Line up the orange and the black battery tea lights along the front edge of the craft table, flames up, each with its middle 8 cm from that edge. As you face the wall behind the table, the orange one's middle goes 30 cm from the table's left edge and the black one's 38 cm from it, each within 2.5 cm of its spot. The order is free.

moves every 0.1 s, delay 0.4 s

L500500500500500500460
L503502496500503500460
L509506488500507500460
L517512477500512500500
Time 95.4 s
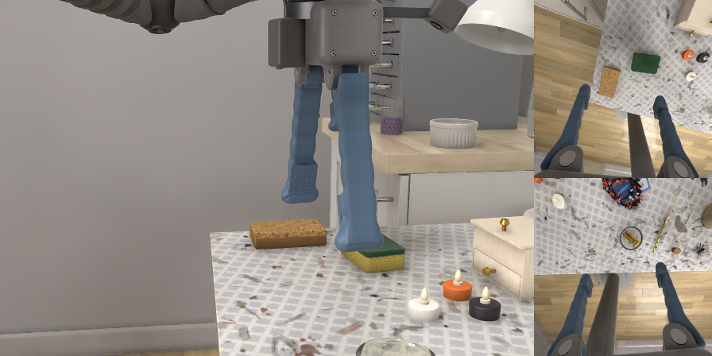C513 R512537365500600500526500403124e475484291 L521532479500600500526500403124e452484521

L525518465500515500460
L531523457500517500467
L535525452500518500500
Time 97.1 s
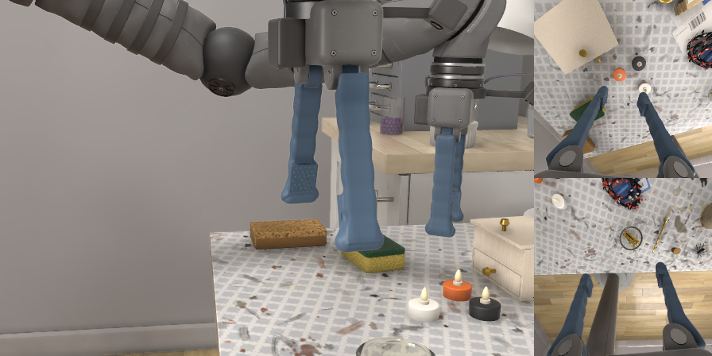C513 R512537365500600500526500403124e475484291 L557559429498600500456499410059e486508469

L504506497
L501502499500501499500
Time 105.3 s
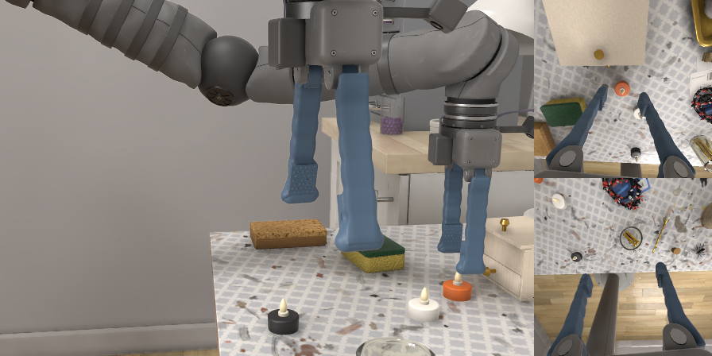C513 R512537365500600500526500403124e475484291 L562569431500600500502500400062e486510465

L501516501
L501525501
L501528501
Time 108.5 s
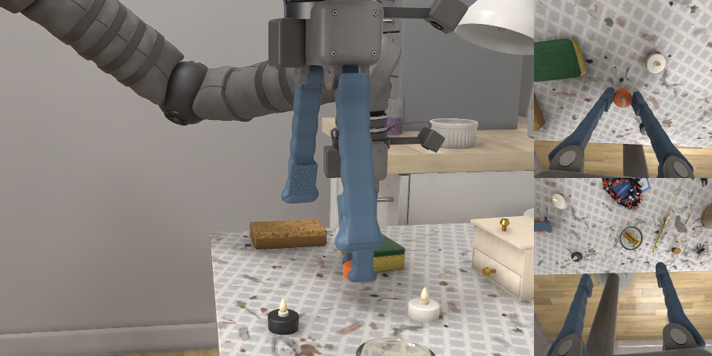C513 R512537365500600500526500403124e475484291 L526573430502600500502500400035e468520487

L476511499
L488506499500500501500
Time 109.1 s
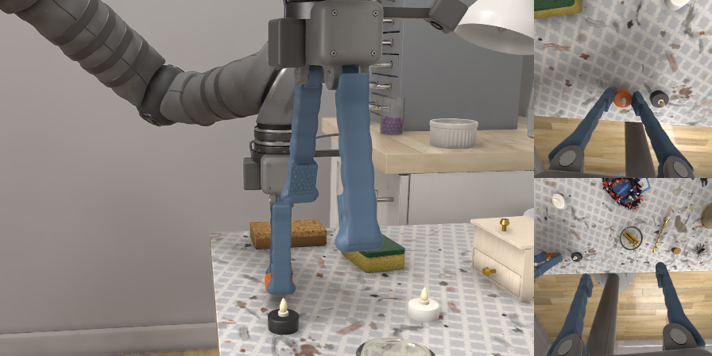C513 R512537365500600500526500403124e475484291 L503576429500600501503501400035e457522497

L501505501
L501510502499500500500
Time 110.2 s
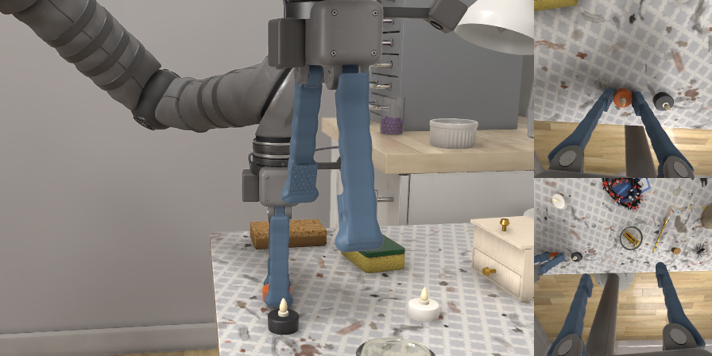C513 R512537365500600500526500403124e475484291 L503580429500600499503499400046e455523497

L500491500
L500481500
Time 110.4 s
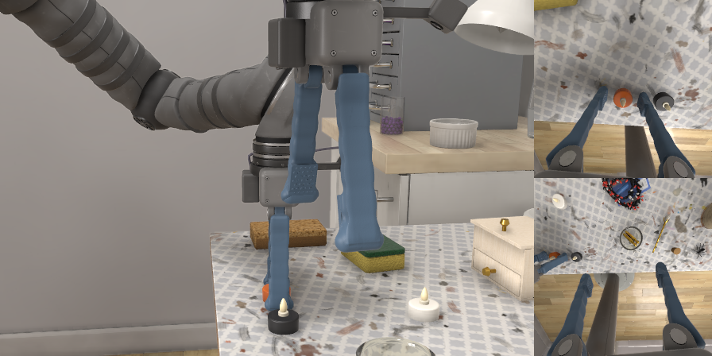C513 R512537365500600500526500403124e475484291 L503580429500600499503499400060e455523497

L500467500
L500459500
L500459500e517478506
L500465500
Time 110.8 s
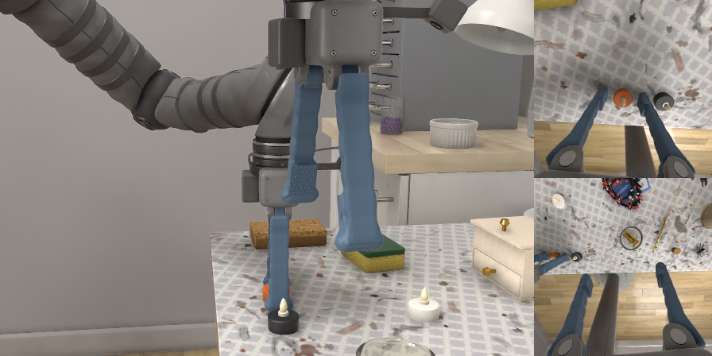C513 R512537365500600500526500403124e475484291 L503580429500600499503499400060e455523497

L499478500
L500488500
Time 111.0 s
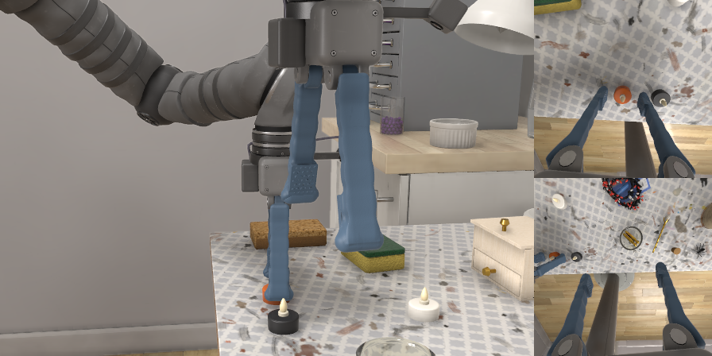C513 R512537365500600500526500403124e475484291 L503576429500600499503499400060e456521498

hold
hold
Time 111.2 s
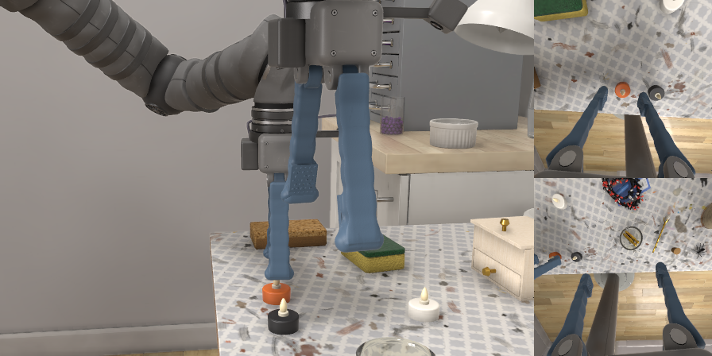C513 R512537365500600500526500403124e475484291 L503569429500600499503499400060e459517499

L500500500
hold
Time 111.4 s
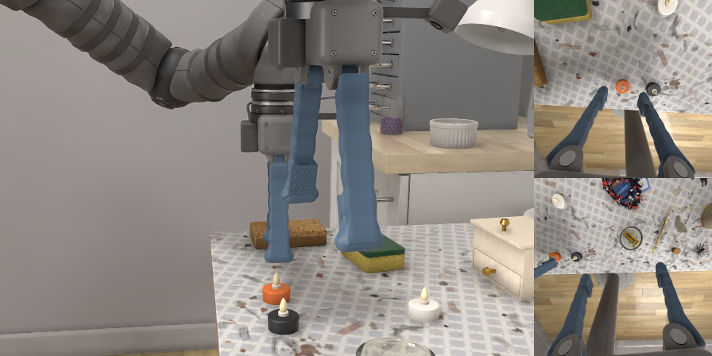C513 R512537365500600500526500403124e475484291 L503564429500600499503499400060e461514500

hold
hold
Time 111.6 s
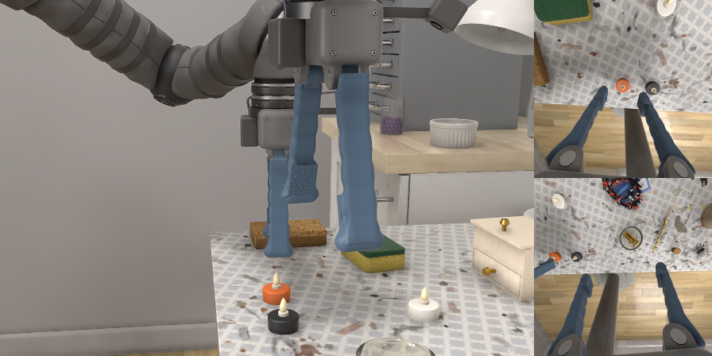C513 R512537365500600500526500403124e475484291 L503563429500600499503499400060e462513500

hold
hold
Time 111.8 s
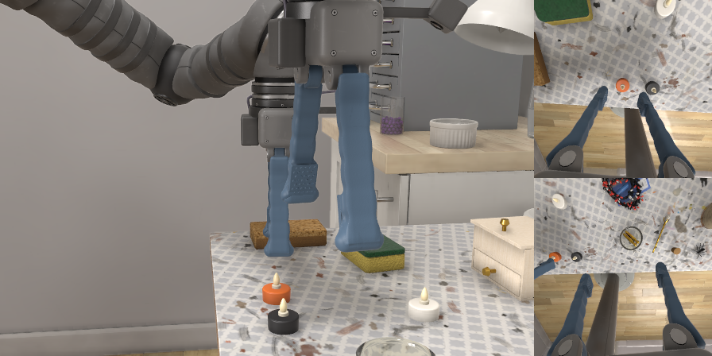C513 R512537365500600500526500403124e475484291 L503563429500600499503499400060e462513500

hold
hold
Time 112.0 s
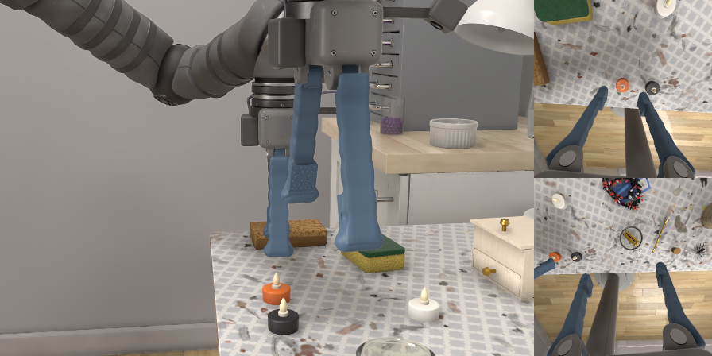C513 R512537365500600500526500403124e475484291 L503563429500600499503499400060e462513500

hold
hold
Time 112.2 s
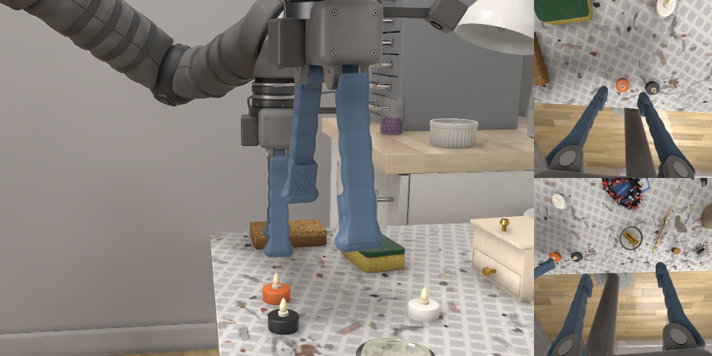C513 R512537365500600500526500403124e475484291 L503563429500600499503499400060e462513500

hold
hold
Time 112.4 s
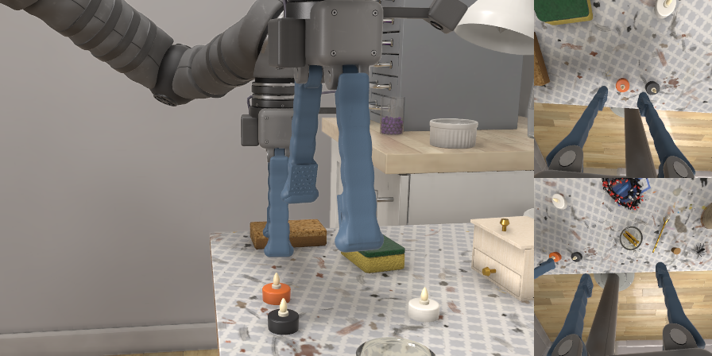C513 R512537365500600500526500403124e475484291 L503563429500600499503499400060e462513500

done
